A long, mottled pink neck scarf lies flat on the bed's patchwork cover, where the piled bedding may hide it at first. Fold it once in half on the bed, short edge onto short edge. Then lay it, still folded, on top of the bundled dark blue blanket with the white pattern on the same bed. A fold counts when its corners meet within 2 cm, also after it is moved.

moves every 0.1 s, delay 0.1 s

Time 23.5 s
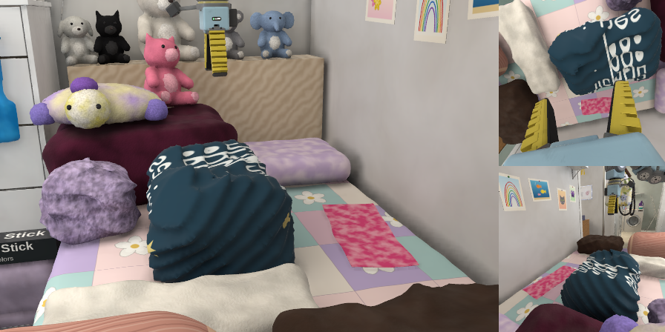C517 R477527516500600500479500598092e454470464

hold
R497504502
R493509505500502500500
R488517510500503500500
R483525514500504500500
R479530517500505500500
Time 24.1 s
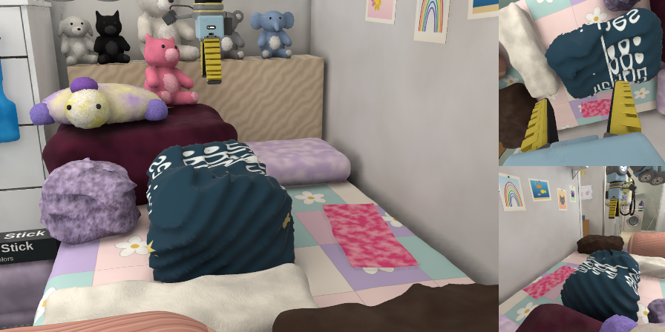C517 R472534520500600500483500599092e451475468

R477533518500506500500
R476534519500506499500
R476534519501506499500e485519513
R476533518501506500500e488514511
R478531516501506500500e491510511
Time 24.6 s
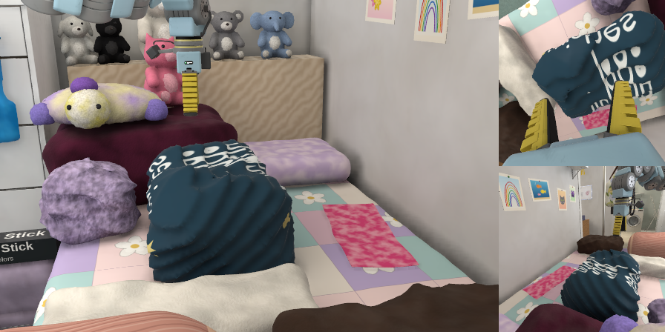C517 R460552529500600499493501600092e444485474

R482525513501504499500e492510509
R487517510501503499500
R491510506
hold
hold
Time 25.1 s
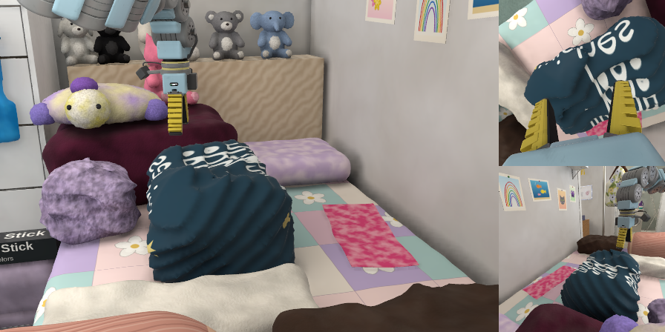C517 R453562535500600500500500600092e440490479

hold
hold
hold
B505500500
B513500500
B522500500
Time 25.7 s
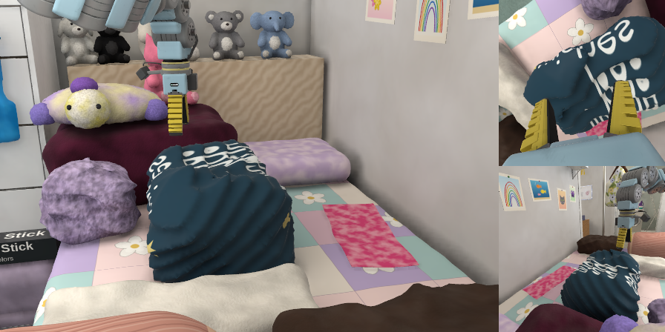C517 R454562535500600500499500600092e441490479

B530500500
B537500500
B544500500
B551500501
B557500501
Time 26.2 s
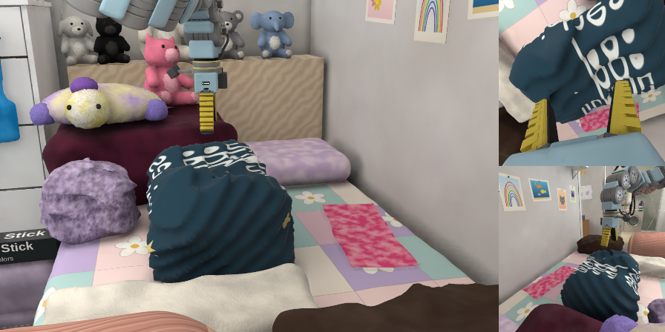C517 R473562539500600500499500600092e458490483

B561500500
B564501500
B567501500
B569500500
B570499500
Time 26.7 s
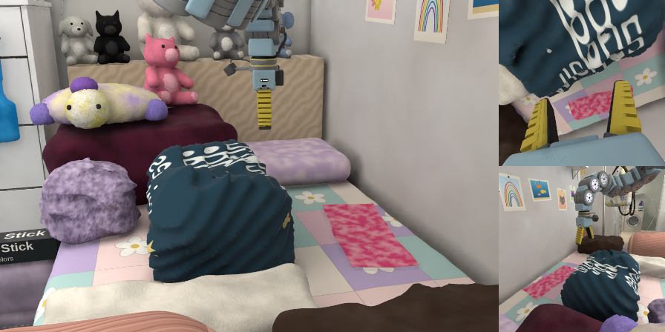C517 R511562548500600500499500600092e498490492

B569500501
B567501501
B565500500
B562499500
B557500500
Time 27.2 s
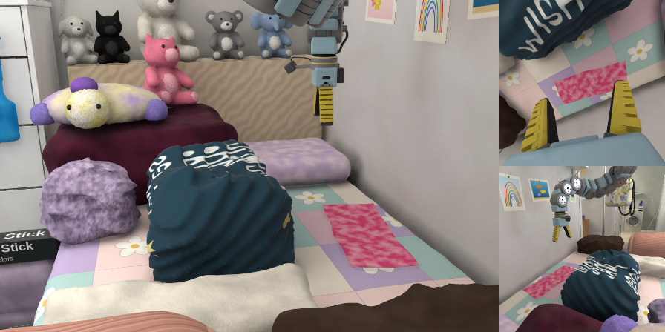C517 R544562555500600500499500600092e528490499

B552501501
B546500501
B539499500
B531500500
B523500500
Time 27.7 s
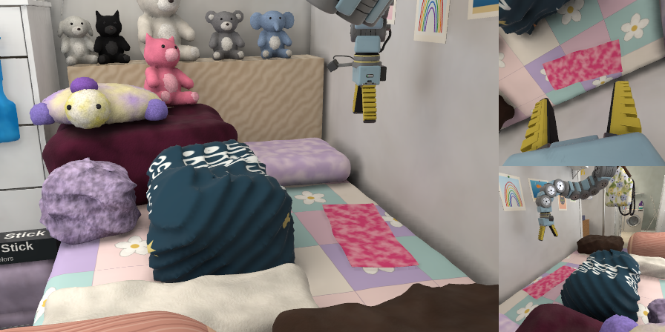C517 R569562560500600500499500600092e555490504

B515500500
hold
hold
hold
hold
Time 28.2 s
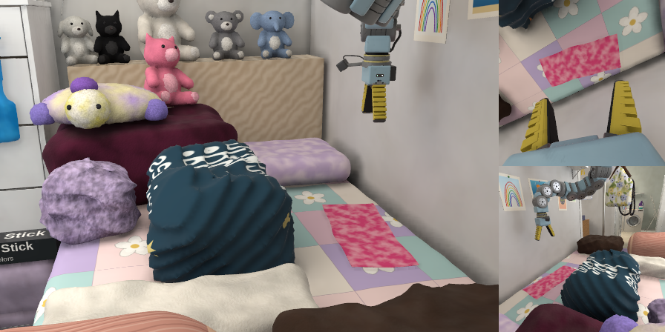C517 R574562561500600500499500600092e561490506

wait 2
R500501500
R500506500e500506500
R500514500e500515500
R500522500e500521500
R500526500e499524500
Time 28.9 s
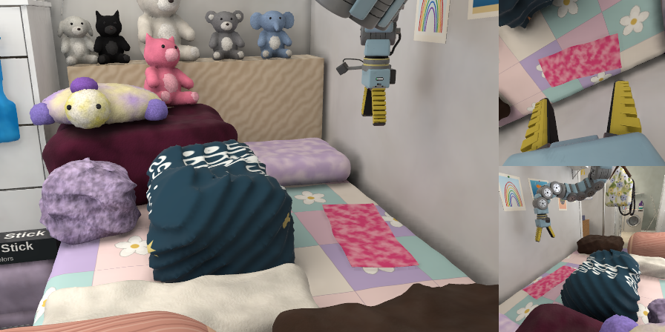C517 R574567562500600500499500600092e561496506

R500526500e499524500
R500522500e500522500
R501520500e500521500
R501520500e500520499
R500518499e501519499
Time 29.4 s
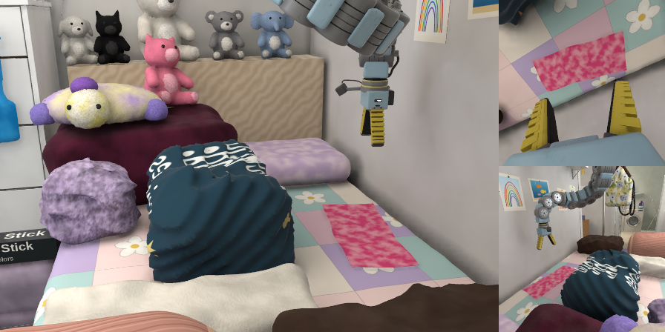C517 R574578562500600500499500600092e561506506

R500513500e501516499
R500506500e501509500
hold
hold
hold
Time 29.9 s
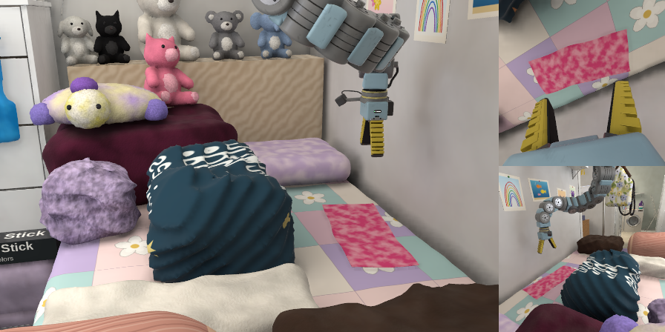C517 R574584561500600500499500600092e561513506

hold
R499507500500500500496
R499515499500499500478
R499524498
R499531497500499500470
R498534497
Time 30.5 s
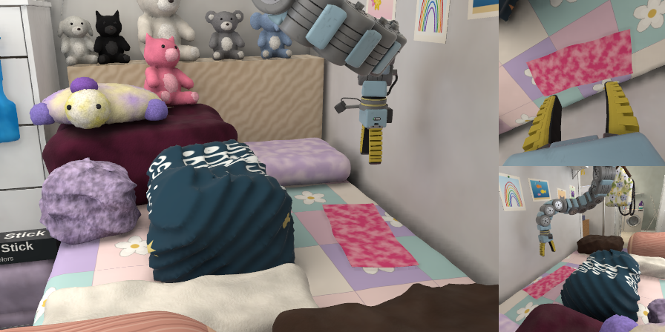C517 R573592561500600500498500600067e559518507

R497534497501499500479
R498529497e496512502
R499523498500499499500
R500515499
R499508500
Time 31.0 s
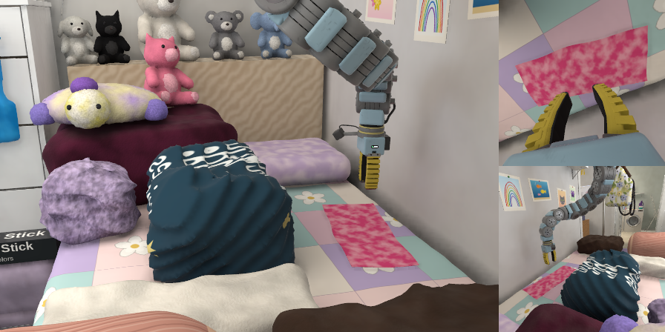C517 R573607560500600499497500600041e557523508

R500504500
hold
hold
hold
R500510499
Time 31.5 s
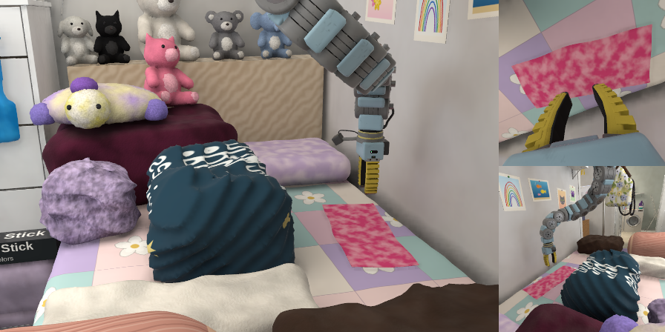C517 R572610560500600500496500600041e556525509

R500522500
R500535501501500500500
R501542502
R501542501
R500537500
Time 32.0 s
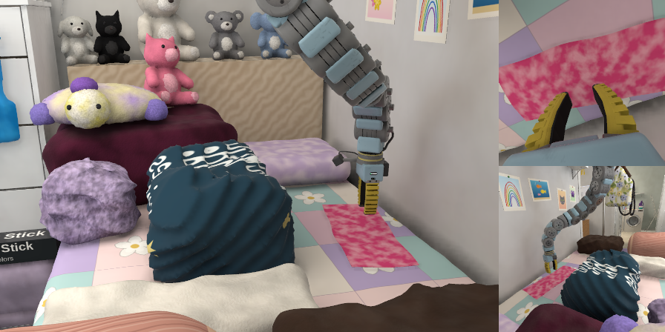C517 R573626560499600500496500600041e552532514

R500527499
R499517501
R500508500
hold
hold
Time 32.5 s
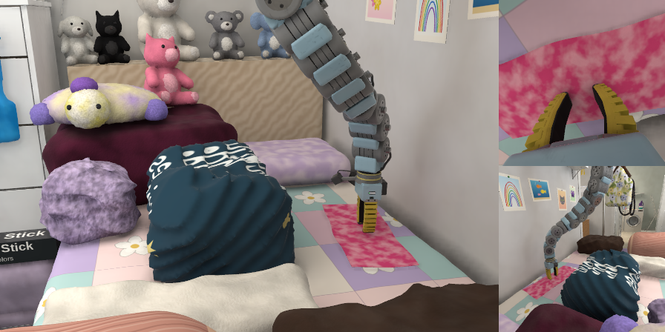C517 R573637559500600500496500600041e548537521

hold
hold
hold
R500502500
R500504500
R500505501
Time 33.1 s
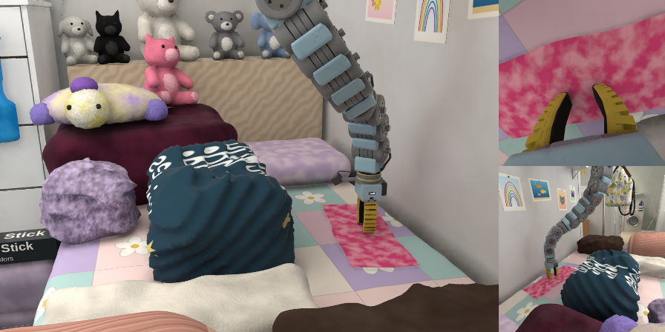C517 R573638559500600500496500600041e548537521

R500504501
R500504501
R500504499
R500504500
R499500499
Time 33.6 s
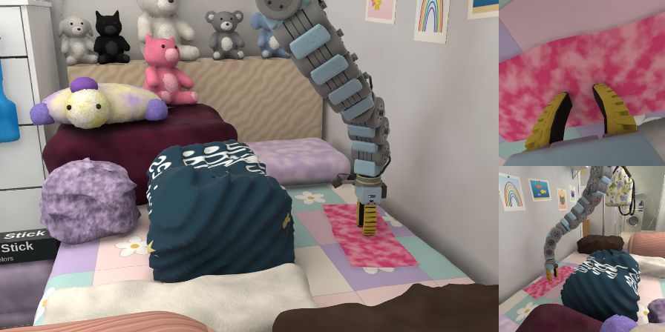C517 R573640560500600501496499600040e548538524

hold
R500501499
hold
R500500500
hold
hold
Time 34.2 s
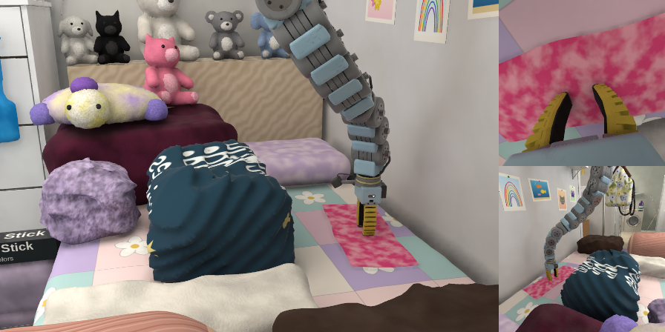C517 R573640560500600500496500600041e548538523

R500501500
R500502499500500500490
R499502499500500500490
R499503500500500500490
R499503500500500500490
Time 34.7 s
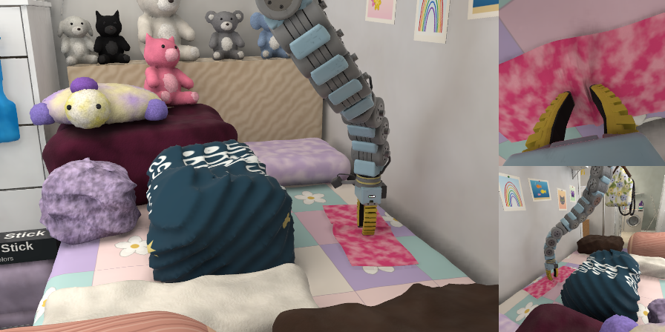C517 R573640560500600500496500600032e548538523

R499503500500500500490
R499504499500500500490
R499504499500500500490
R499504499500500500492
hold
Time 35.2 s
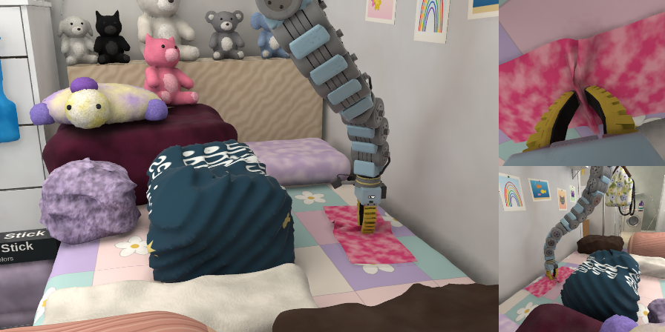C517 R573640560500600501496499600011e547538524

R499502499500500500497
hold
hold
hold
hold
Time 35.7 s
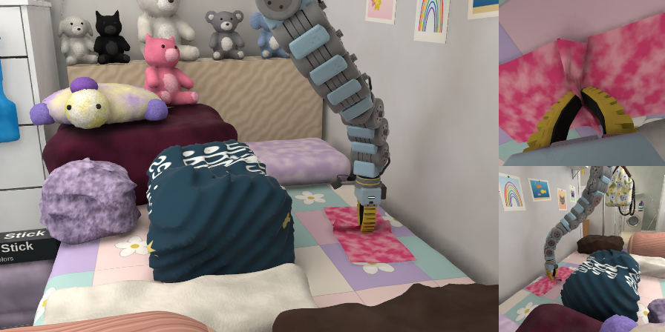C517 R573640560500600501496499600002e547538524

hold
R500501499500500500505
R500500499500500500495
hold
R500500499
R500499500
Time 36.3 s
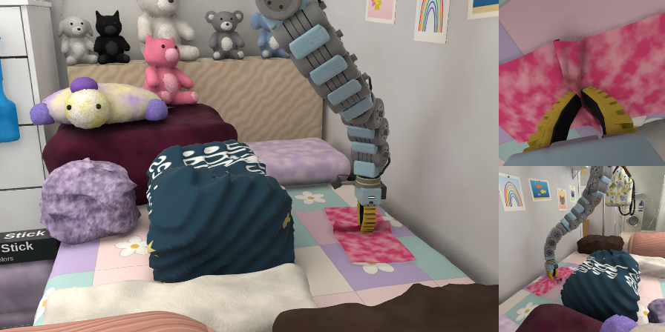C517 R573640560500600501496499600001e547538524

R500499499
hold
R500500500
hold
hold
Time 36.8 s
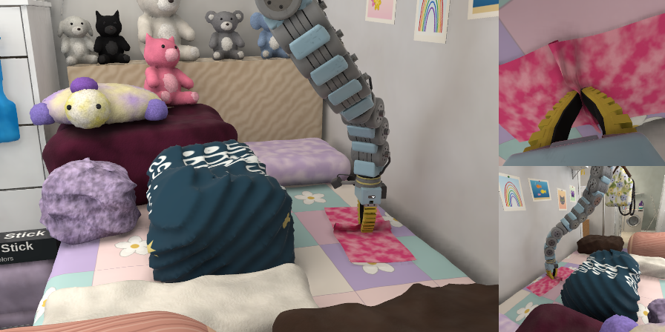C517 R573640560500600501496499600000e547538523

hold
hold
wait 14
R500494500
R500486500499500501500
R500477499
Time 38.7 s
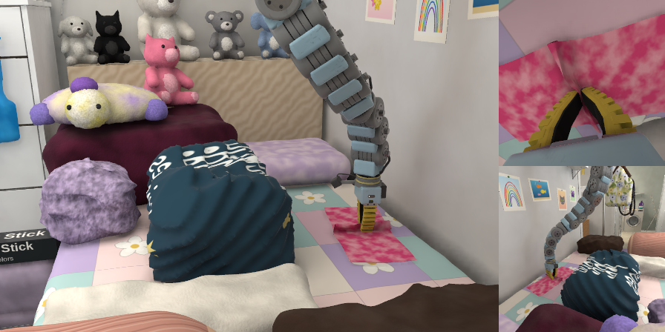C517 R572639560500600501497499600000e548538522

R500469502
R500464499
R501459500
R500458500e512480484
R500458499e513478487
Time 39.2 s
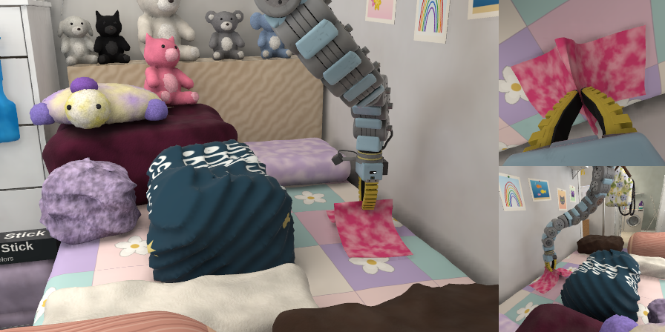C517 R573621560500600500496500600000e552531512

R501458501500499501500
R500458502
R500461500502500501500
R501466501504500501500
R500474500504500501500
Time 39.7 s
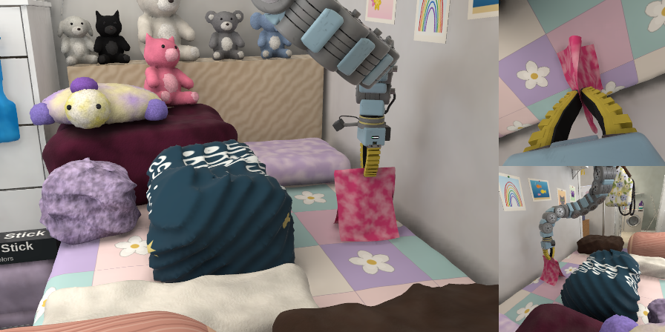C517 R573598560500600502496498600000e557520505

R500482501503500501500
R500492500e504494496
hold
R500499501
hold
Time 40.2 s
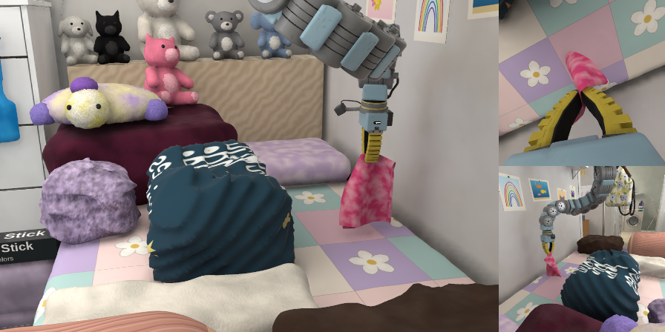C517 R573590560500600506496494600000e559516501

hold
hold
hold
hold
hold
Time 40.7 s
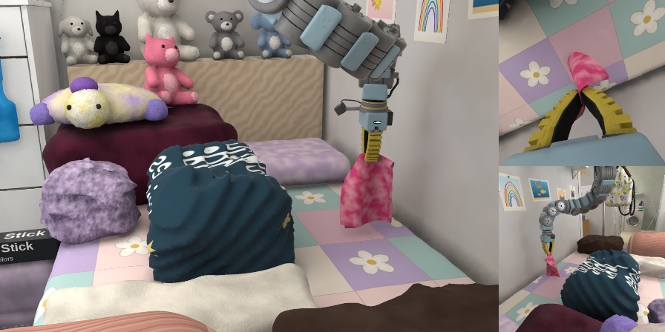C517 R573590560499600506496494600000e559516501

hold
hold
hold
R501505495502500500500
R501510489504500500500
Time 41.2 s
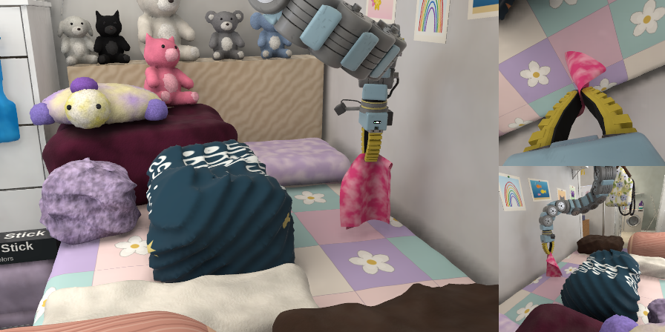C517 R573590560499600507496493600000e558517500

R500517480506500500500
R500522475508500500500
R501525470509501500500
R501527469510501500500
R501528468510500500500e488507462
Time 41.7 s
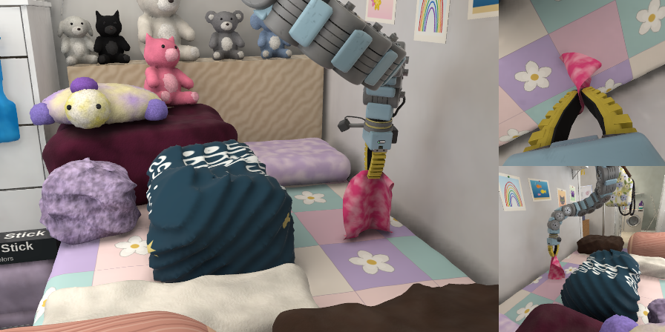C517 R573601548499598520497480598000e552521482

R501526469510500500500e489506465
R502526467510500500500
R500525468510500500500
R502524468510500500500
R502524469510500499500
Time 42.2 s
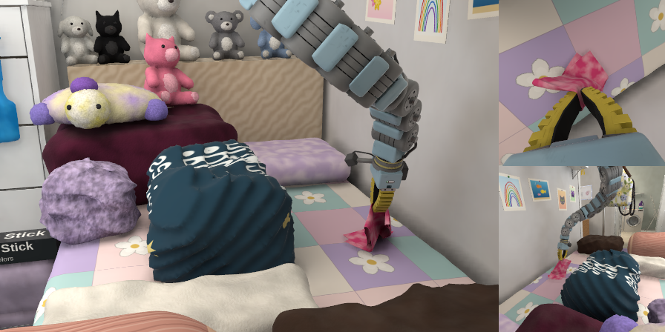C517 R573614532498594535497465593000e547525468

R501523469509501499500
R500522470508501500500
R501520471508500500500
R502519472508500500500
R502517474507500499500
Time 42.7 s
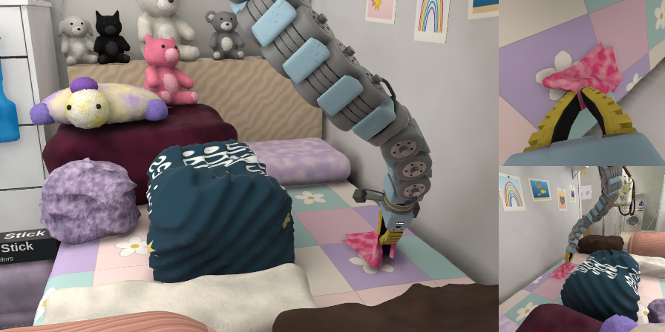C517 R574626515497586551497449586000e538534460

R501515475507500499500
R501513477506500500500
R501512478505499500500
R502509483504499500500
R500506490503499501518
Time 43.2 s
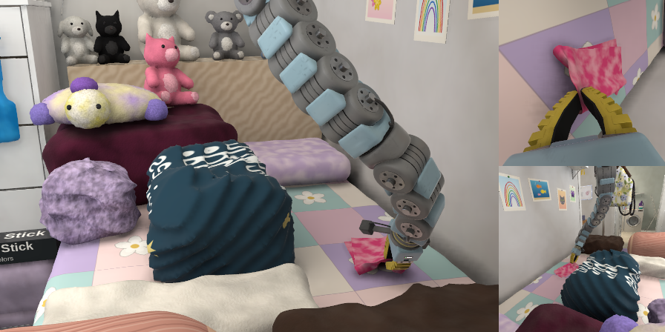C517 R575635502498578563497437578000e539540462

R500501494
R500496496499499500528
R499493491
R500490488500500500506
R502485487
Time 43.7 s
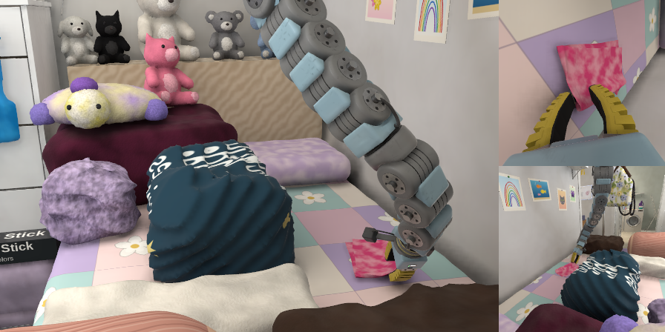C517 R575634497497577564497436576029e542539461

R500484486499500500503
R500485488494500500500
R501486494490500500500
R499489499487500500500
R499492502485500499503
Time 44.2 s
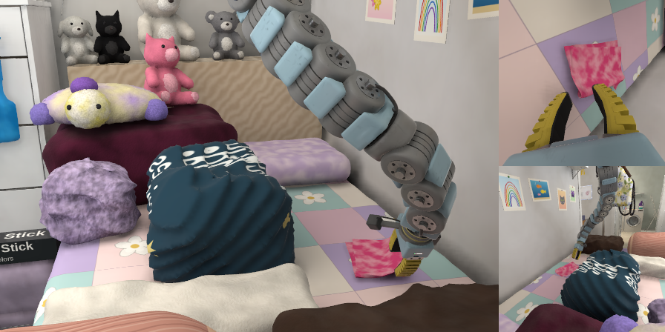C517 R575626491497583555497445583040e535531450

R500492504484500499500
R500492503484501499500
R501492503484501499500
R499492503484500500503
R500492504484500500500
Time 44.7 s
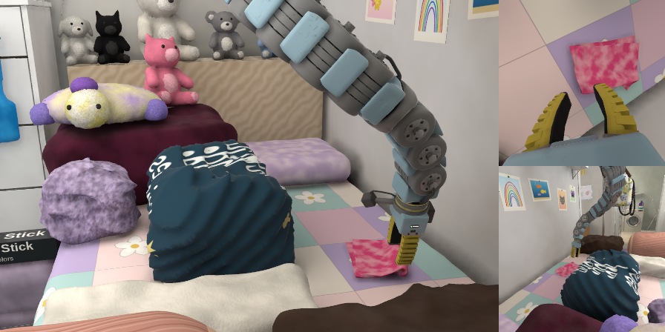C517 R575621493499596527496473596047e541521451

R500493502483501499500
R500494502486501500500
R501495501489500500500e502503515
R501496499493500500500e499505510
Re499503504
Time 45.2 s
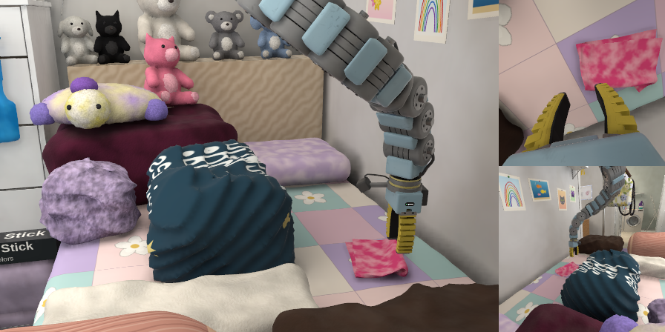C517 R575617494500600502496498600048e544520458

hold
hold
hold
R500500501
hold
R500500501
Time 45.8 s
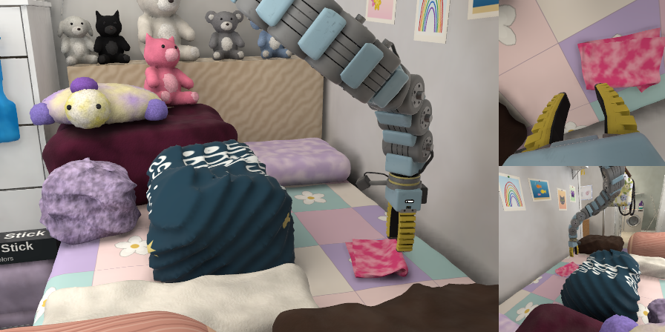C517 R575617494500600501496499600048e544520458

hold
hold
R499501503500493500500
R498501505500485500506
R497501508500476500500
R496502509500468500504e504501505
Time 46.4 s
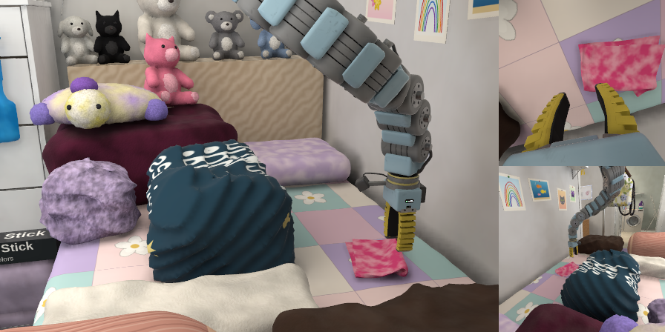C517 R575618495500600501485499599054e544520459

R495502511500463500500e504501506
R494503512500460500504e509498507
R495503511500458500500e507501508
R496502511500458500504e505502508
R494502513500458500500e509499509
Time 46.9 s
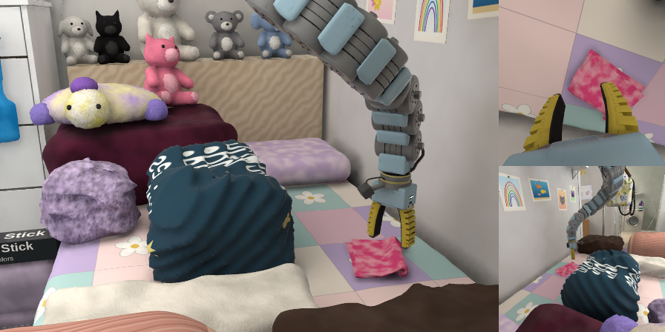C517 R572619501500600500425500566063e548520462

R495502513500458500504
R496502513500459500500e507500510
R495502514500459500504e505501510
R494502514500458500500
R496502513500458500505
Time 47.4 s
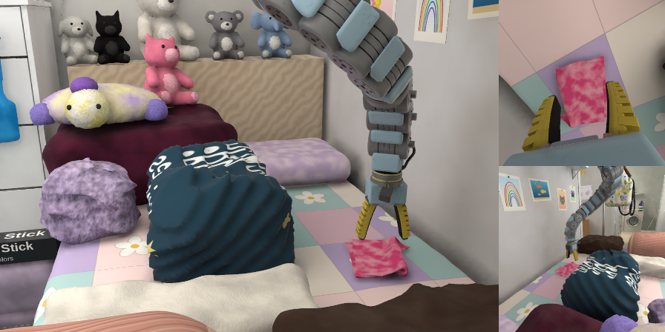C517 R569620509500600500401500484077e553519469

R496502513500458500500
R495503513500458500504
R494503511500459501500
R495502511500460501504e514494516
R496502512501461500500e514494516
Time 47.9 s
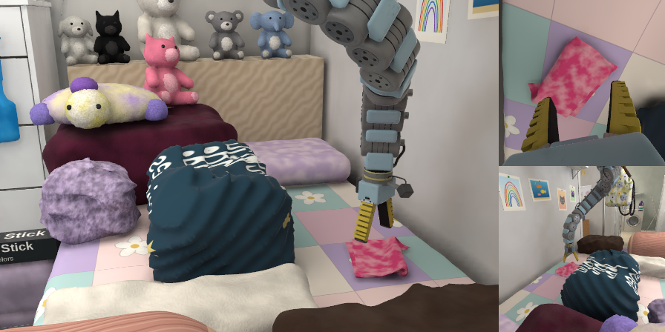C517 R566622516500600500443499418089e560517477

R497502511501465500500e513495516
R496502508500473500500
R498501505500482500500
R499500502500491500500
hold
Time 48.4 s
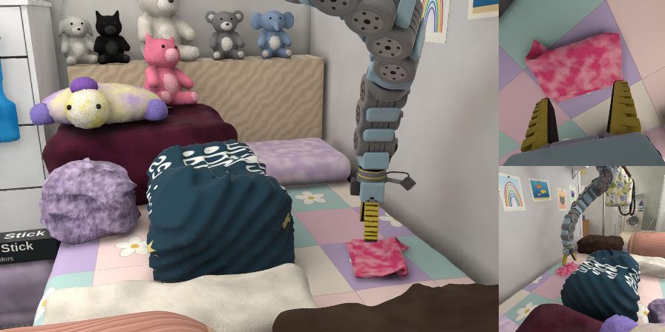C517 R564623521500600500489500401091e564515482

R500500500
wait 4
R500500499
hold
hold
hold
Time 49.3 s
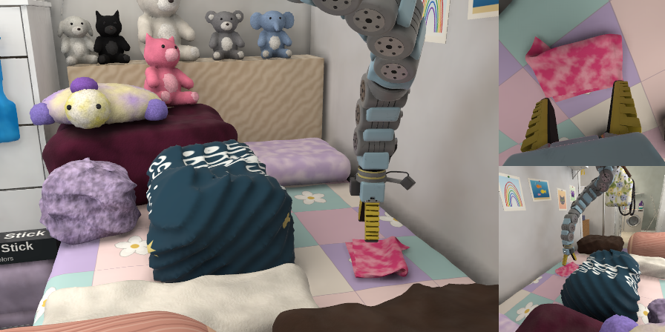C517 R564623520500600500491500400091e564515482

R500505500
R500510500
R500516501
R500520500
R499522500
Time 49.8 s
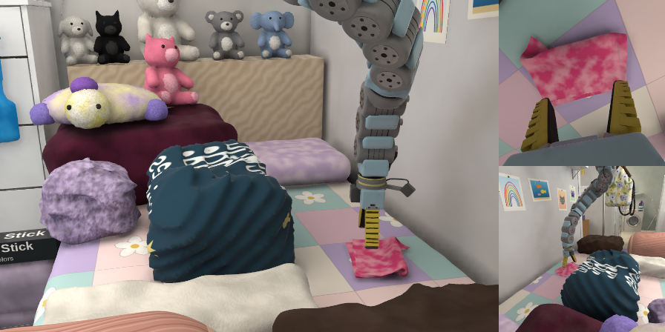C517 R565628521499600500491500400091e563519483

R500522500
R500518501
R500512500500499499500
R501506498
hold
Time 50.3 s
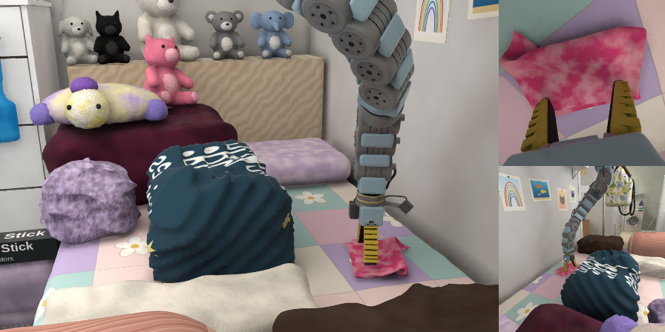C517 R565638520500600500492500400091e560528485

hold
hold
hold
R500502500
R500504500
R500504501
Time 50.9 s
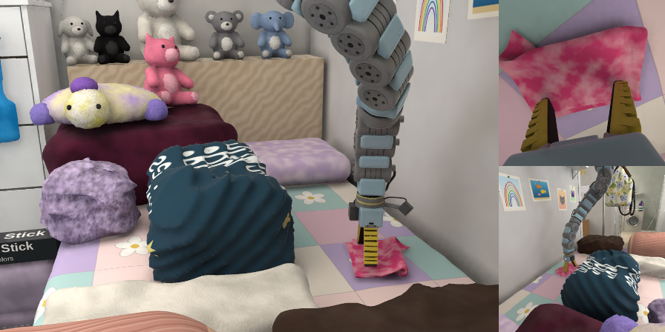C517 R565639520500600500492500400091e559529485

R500504501
R500504501
R499504500
R500504500
R500505500
